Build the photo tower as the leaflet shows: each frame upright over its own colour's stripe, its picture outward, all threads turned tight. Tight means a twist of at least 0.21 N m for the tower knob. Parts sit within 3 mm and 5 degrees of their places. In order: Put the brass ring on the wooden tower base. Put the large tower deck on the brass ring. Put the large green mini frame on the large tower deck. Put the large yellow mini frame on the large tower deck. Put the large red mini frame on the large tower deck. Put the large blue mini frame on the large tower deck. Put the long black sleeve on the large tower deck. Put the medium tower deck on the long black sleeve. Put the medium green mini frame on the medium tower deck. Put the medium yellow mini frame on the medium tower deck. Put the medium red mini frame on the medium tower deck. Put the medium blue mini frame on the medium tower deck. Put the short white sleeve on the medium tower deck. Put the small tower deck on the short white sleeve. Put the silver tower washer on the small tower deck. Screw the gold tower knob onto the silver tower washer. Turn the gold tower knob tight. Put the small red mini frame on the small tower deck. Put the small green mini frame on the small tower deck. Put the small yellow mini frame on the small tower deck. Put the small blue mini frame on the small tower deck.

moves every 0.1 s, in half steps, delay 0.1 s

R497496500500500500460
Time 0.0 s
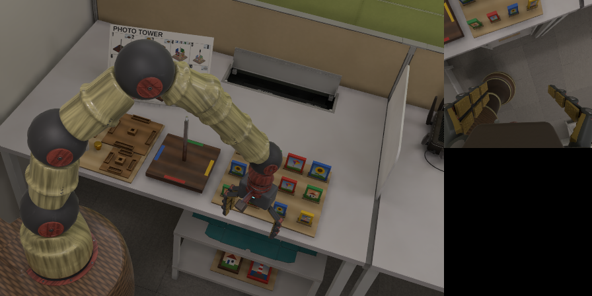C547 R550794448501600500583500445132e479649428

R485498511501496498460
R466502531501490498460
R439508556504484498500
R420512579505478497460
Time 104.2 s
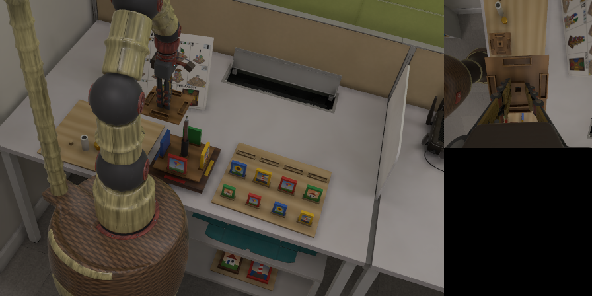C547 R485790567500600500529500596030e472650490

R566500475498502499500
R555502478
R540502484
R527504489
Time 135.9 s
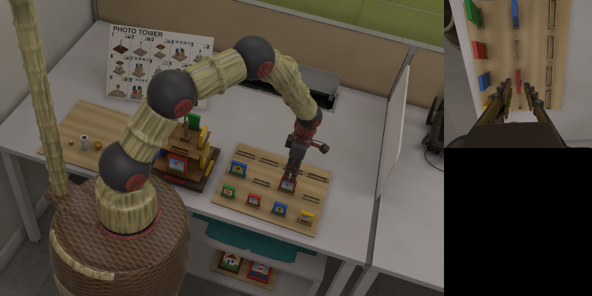C547 R596837534500600500533500594030e538688496

R494556500
R499550502
R497538500
R496526499
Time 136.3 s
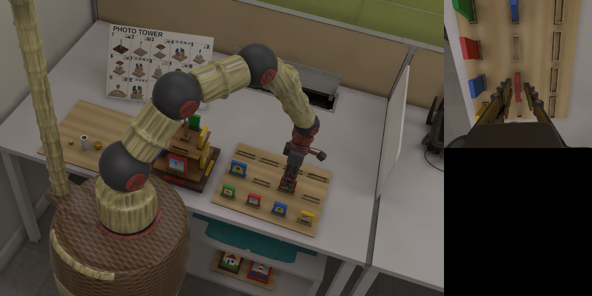C547 R596848534499600500532501595030e541696499

R497510497
R498502499
hold
R497496500500500497470
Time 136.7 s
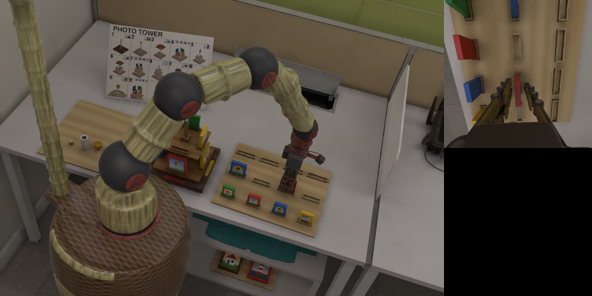C547 R596850534499600500532500595030e541698499

hold
R496496499500498500500
hold
R498496499500500500500
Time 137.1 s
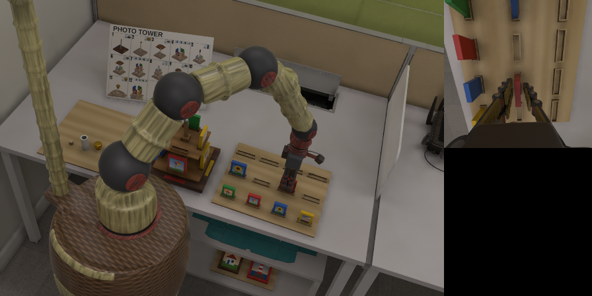C547 R596850534500600500532500595018e541697499

hold
hold
hold
hold
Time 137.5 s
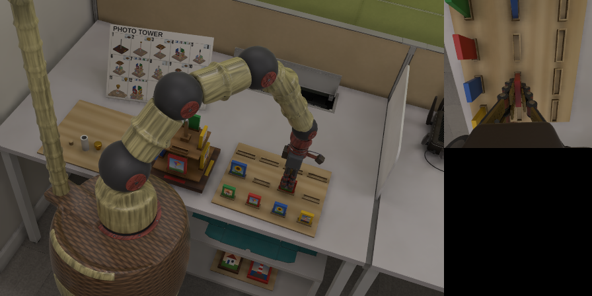C547 R596850534500600500532500595011e541697499

hold
R498474499
R494448498
R480418493
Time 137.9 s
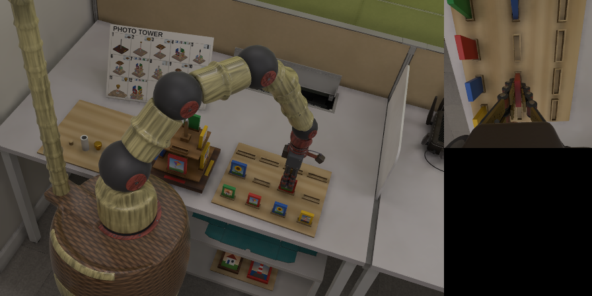C547 R596845534501600500532500595011e539694498

R452408486
R419414479
R390430472499498502500
R371442473
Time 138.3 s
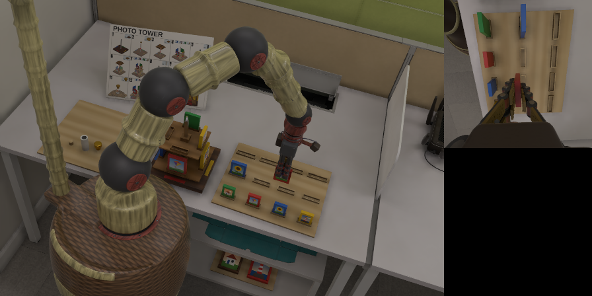C547 R582830530501600500532499595011e527677493

R369444478
R368444486499498504500
R369444494
R370444503
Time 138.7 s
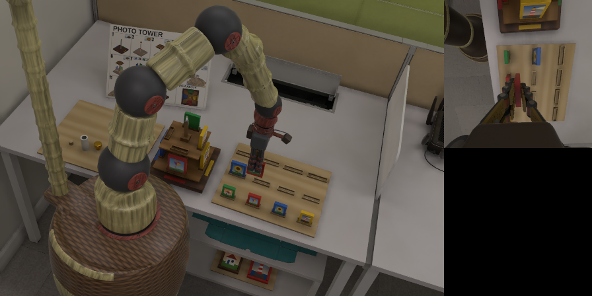C547 R556819527501600500530500595011e510663488

R369444510
R371444519500498503500
R373446526
R374452535499498504500
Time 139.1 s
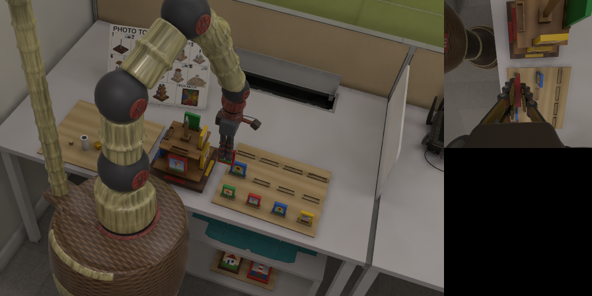C547 R530808531501600500530500595011e492652484

R375460543499498504500
R382472550
R393484549
R413502544
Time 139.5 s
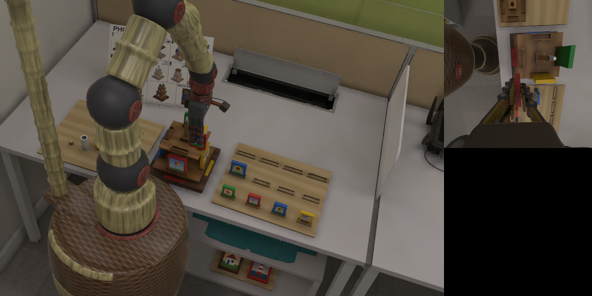C547 R506802541501600499529501596011e480649484

R435516537502498504500
R462526523
R482528509
R494520500
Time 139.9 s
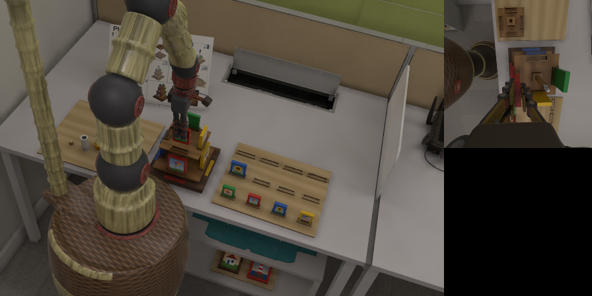C547 R496807546499600499528501596011e478651490

hold
hold
hold
hold
